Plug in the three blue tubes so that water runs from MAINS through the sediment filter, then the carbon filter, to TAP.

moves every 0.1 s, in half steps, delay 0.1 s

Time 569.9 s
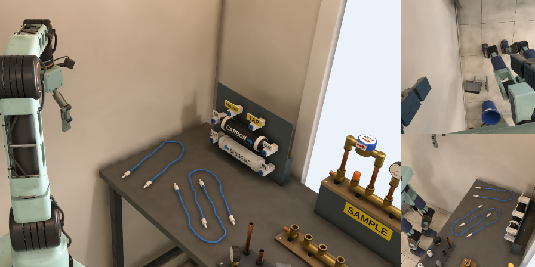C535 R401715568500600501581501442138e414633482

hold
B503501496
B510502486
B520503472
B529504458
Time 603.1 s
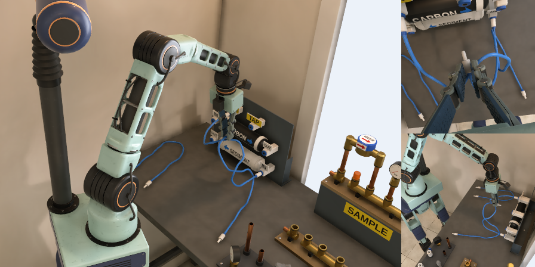C535 R539748614512599512572500431012e482644542

R526500525
R512500511
hold
hold
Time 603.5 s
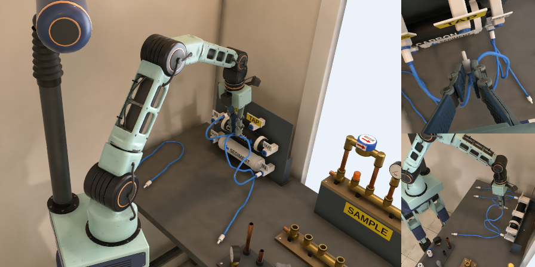C535 R545748620513598512568500426012e485648548

hold
R514500504500502500500
R528500508500504500500
R531502508
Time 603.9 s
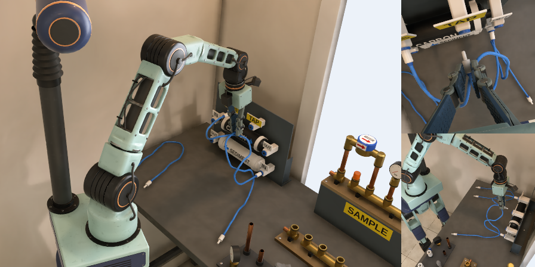C535 R546748621513598512567500426012e486648548

R525500511
R519500513
R516500513
R516500513502502499500
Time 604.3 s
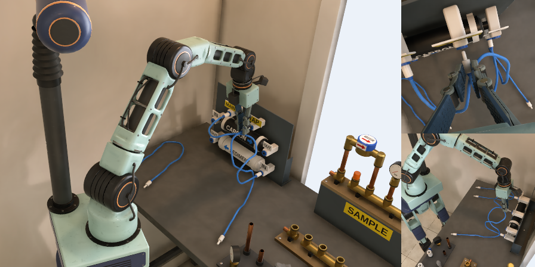C535 R552748623513598512566500425012e489651551

R519498516503502497500
R523496518505500496500
R528496521505500493500
R532494523508500491500
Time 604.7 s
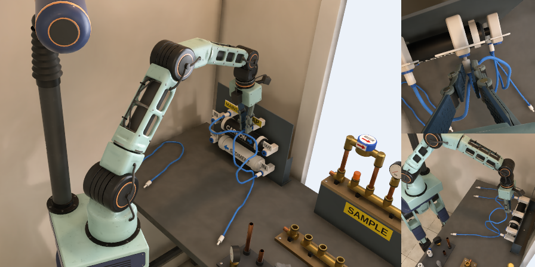C535 R554748625513598512566500425012e491654553

R536494527
R533492524508500491500
hold
hold
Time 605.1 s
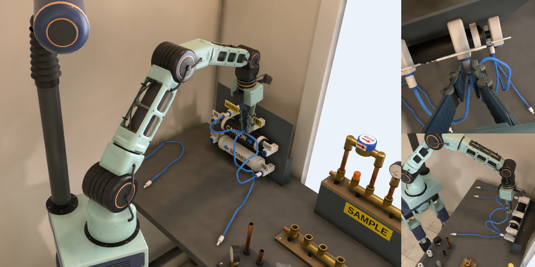C535 R555748626513598512567500426012e492655554

R521494516505502493500
R512496508503502497500
R503498503502502499500
R496498498498502501500
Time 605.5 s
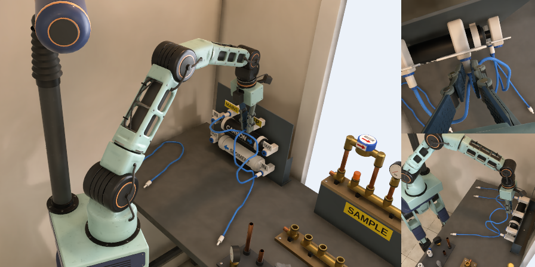C535 R555748626513598512567500425012e492654553

R495498497
hold
hold
R499498498500500500500
hold
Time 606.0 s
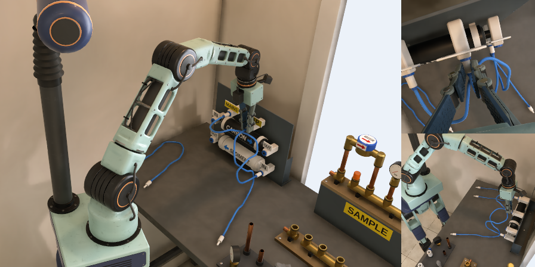C535 R555748626513599511566500425012e492654553

hold
hold
R500500500
hold
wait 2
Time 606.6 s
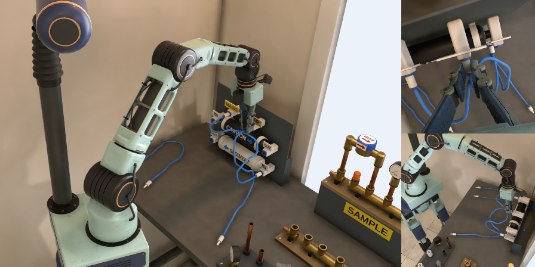C535 R555748626513599511566500425012e492655553

R499500498500500500517
hold
hold
hold
R499496498
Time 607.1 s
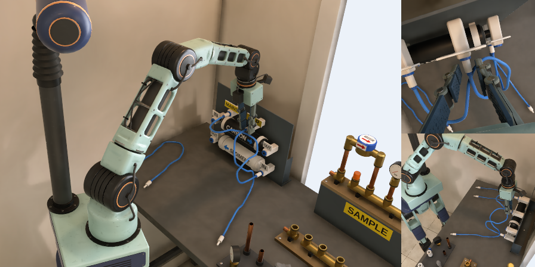C535 R555748626513599511566500425029e492654553

R489480491
R479464478498506501500
R477450454500520500500
R480450433500534500500
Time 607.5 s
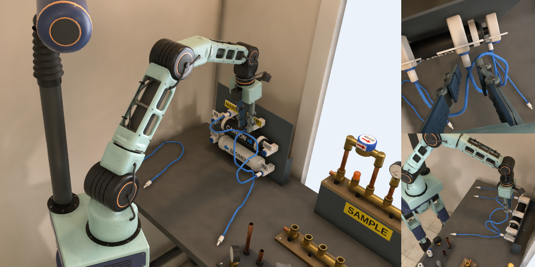C535 R553744623513599511565500424029e490652551

R486460418500550503500
R495474410498562501500
R498480408498566501500
R498482410498564501500
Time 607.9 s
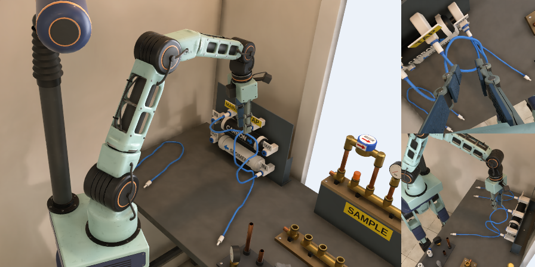C535 R550735606516599506534500406029e481643541

R495488413498566501500
R494500419498566501500
R492512426498566501500
R490522432498566501500
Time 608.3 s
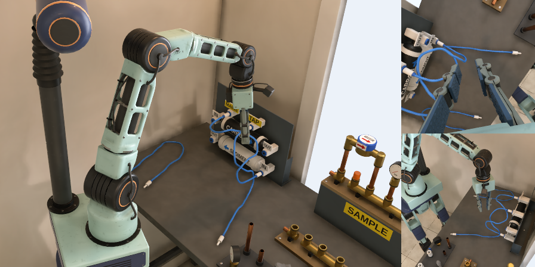C535 R549733588516599499486501401029e475638533

R488530439498566501500
R488538445497566500500
R486548449499566498500
R484556453500566500500
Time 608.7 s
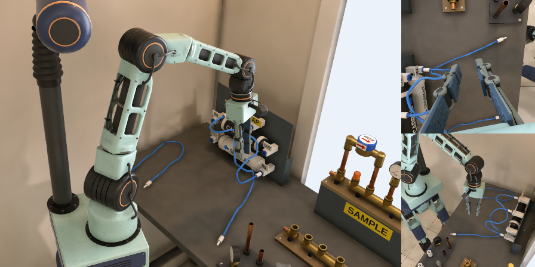C535 R547739574513599491440500420029e474637531

R482562457500564500500
R483570462500566500500
R482570466500566500500
R482570466500564500500
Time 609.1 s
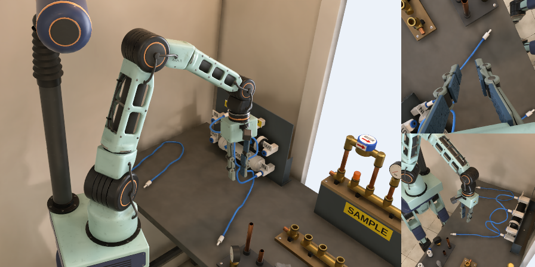C535 R543755563506599486406500465029e476639536

R480572464500566500500
R480572464500566500500
R480574464500564500500
R482578466500560500500
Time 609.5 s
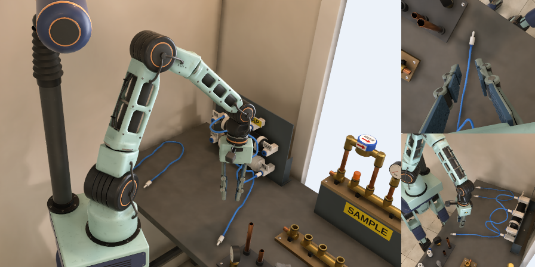C535 R540769556499599485400500508029e480642541

R487572472500544500500
R489566478500530500500
R493550485499516498500
R498530494
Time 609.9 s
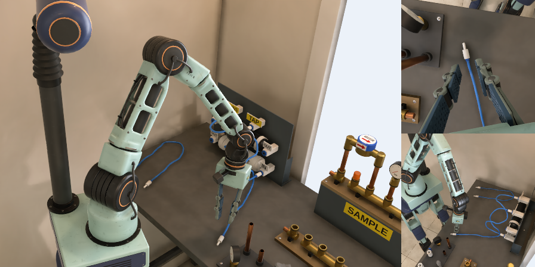C535 R536785550493599486409499542029e487648548

hold
R500502500
hold
hold
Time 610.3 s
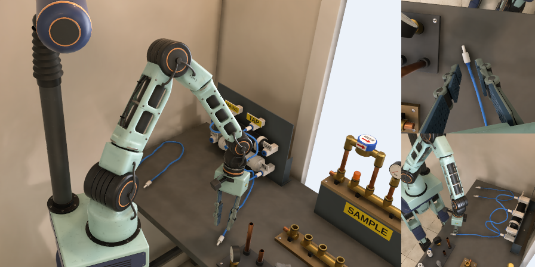C535 R536789549493599486410500544029e488650550

R499516496503498500500
R499536493504498499500
R498548491506500498500
R498548491
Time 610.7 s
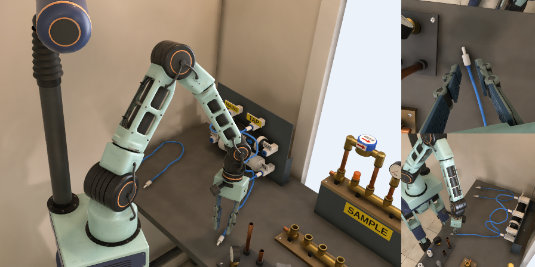C535 R536795548494599488410500544029e491652550

R498538494
R497526497
R499512498
hold
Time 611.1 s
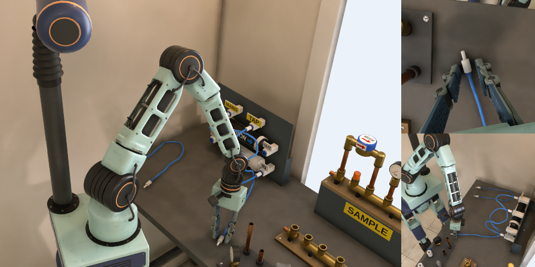C535 R536802547494599489410500544029e497656551

hold
R500500500500500500471
hold
hold
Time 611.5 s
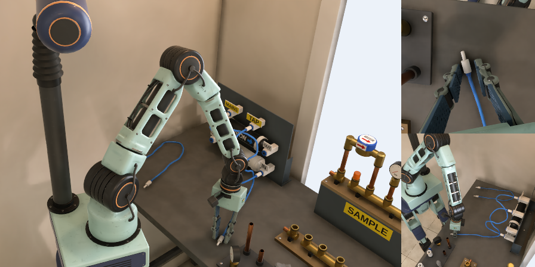C535 R535802547494599489410500544023e497656551

hold
hold
hold
hold
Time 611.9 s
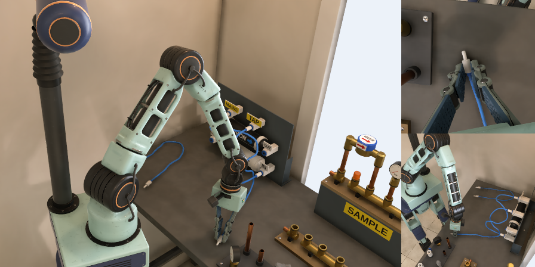C535 R535802547494599489410500544012e497656551

hold
hold
hold
R500478500
R500454500500496500500
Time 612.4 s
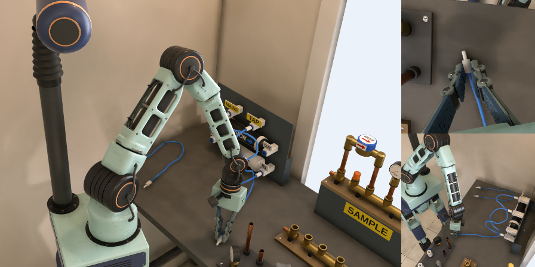C535 R535802547494599489410500544012e497656551

R495430494500482500500
R493414488500466500500
R487416482498450501500
R485424479496438501500
